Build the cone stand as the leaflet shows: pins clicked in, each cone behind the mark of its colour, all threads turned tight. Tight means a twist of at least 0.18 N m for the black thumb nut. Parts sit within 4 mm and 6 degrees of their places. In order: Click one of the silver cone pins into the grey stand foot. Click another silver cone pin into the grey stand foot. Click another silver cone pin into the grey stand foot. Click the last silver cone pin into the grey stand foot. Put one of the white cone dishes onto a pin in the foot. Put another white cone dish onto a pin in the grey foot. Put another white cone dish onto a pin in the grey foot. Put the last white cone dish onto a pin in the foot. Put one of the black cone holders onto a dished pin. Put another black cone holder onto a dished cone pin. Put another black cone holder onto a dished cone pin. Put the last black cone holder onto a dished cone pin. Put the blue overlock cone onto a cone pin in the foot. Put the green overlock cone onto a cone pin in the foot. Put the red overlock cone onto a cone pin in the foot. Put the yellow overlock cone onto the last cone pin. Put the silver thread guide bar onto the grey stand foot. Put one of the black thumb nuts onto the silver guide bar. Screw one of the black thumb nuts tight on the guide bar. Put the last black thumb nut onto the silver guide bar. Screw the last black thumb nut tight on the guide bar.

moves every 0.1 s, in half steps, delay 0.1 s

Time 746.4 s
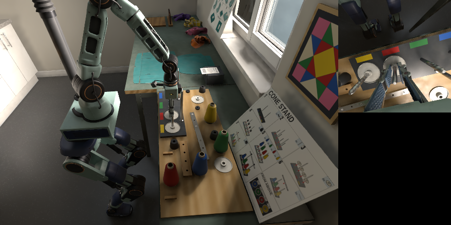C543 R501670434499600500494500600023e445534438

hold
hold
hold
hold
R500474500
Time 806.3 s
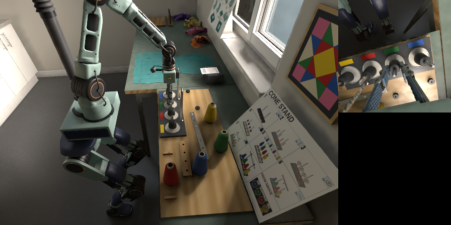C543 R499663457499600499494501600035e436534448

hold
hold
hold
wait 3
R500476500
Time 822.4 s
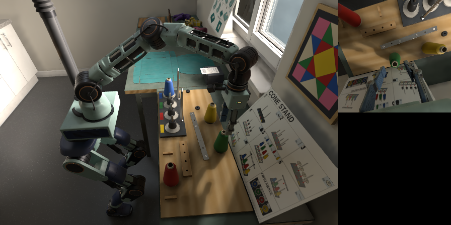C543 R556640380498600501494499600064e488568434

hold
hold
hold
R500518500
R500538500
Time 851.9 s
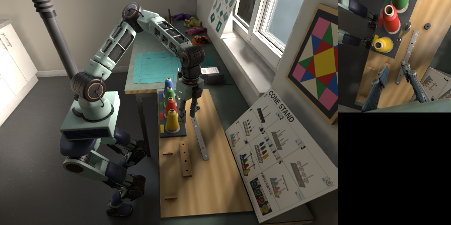C543 R520647400498600500580501561044e465562468

R531524507498534499500
R529524506498534499500
R528524508501534498500
R528526508501534498500
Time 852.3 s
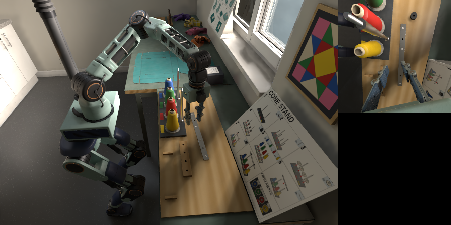C543 R527652402499600500593501537044e471570469

R527522505500528500500
R522518506500524500500e515528502
R516512505499518497500
R511508502499512497500
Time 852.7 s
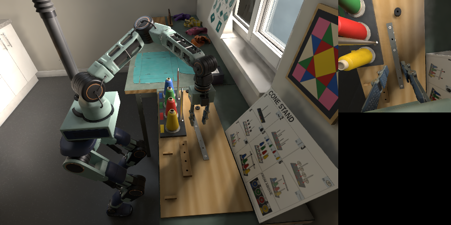C543 R532657403498600500599502517044e475576469

R506504501500508500500
R504504500
R502502501500502500500
hold
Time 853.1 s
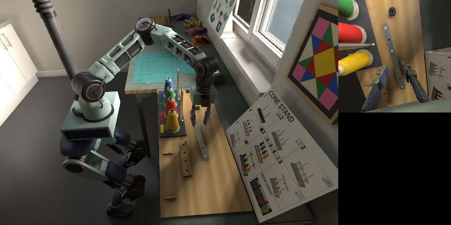C543 R534658403499600500599501512044e476578469

R500500500
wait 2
R500522500
R500544500
R500556500e511526504
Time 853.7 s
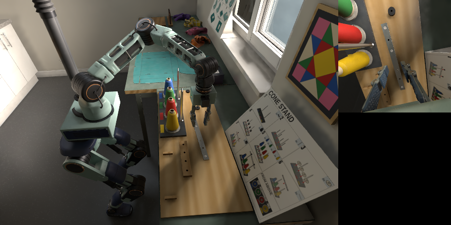C543 R534660404499600500599501512044e476578469

R501558503e513530506
R500552500501500498500e510524503
R500538500
R500524500
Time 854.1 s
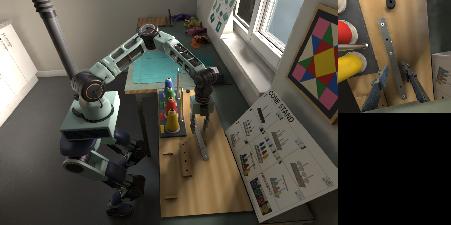C543 R534672404499600500599501512044e479584470

R500512500
R500506500
hold
hold
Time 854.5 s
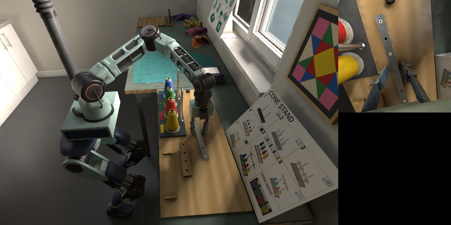C543 R534675404499600501599500512044e480585470

R500500500500500500472
hold
hold
hold
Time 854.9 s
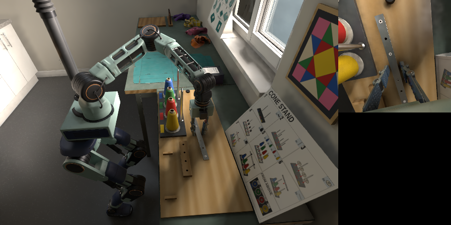C543 R534675404499600501599500512032e480585470

hold
hold
hold
R500500500500500500490
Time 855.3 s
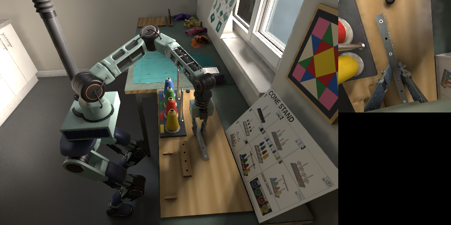C543 R534675404499600501599501512023e480585470

hold
hold
hold
hold
R499476502
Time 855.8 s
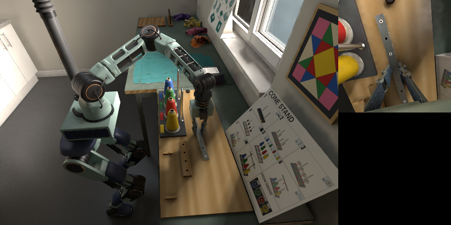C543 R534675404499600501599501512023e480585470

R499452509
R497432528e472470516
R494422548e461470526
R492414556500502500500e456468527
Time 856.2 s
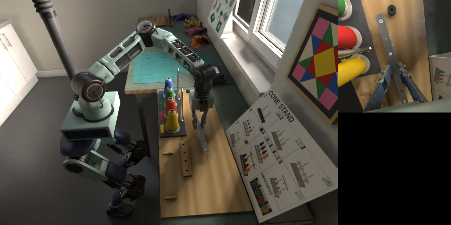C543 R533664408500600501599500512023e476581471

R491412558e453466523
R493414559502502501500e456468518
R492412560
R493414559502502501500
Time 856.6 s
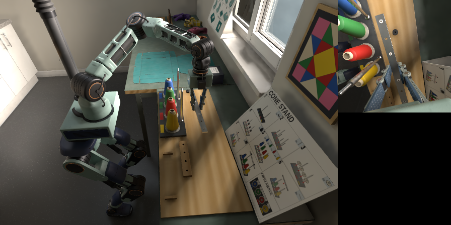C543 R532645421500600501600500510023e466574477

R493414559
R491416558502502501500e467480508
R487416560500504500500
R474426559
